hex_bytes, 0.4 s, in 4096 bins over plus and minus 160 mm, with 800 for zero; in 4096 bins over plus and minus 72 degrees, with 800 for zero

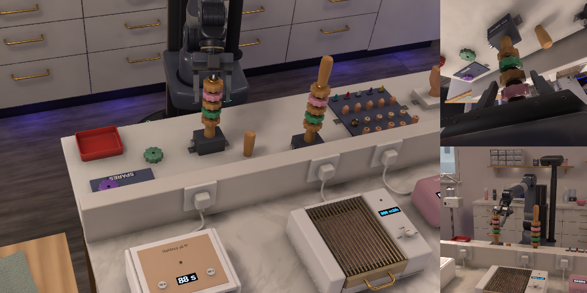R 43 959 1234, 5 77 -64, 100 1 9, 72. Camera 1138, 5 68 73, 100 -7 0

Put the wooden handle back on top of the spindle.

7C1800691800807800591
